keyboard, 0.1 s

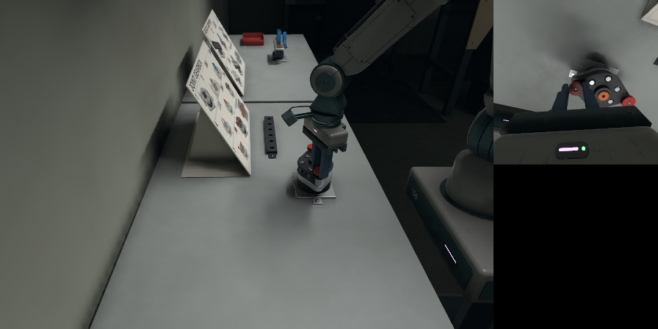R 167 468 695, 0 100 0, -35 0 94, 27. Camera 563, -1 55 84, 100 1 0

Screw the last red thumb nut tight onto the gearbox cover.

> f1 e12 x27
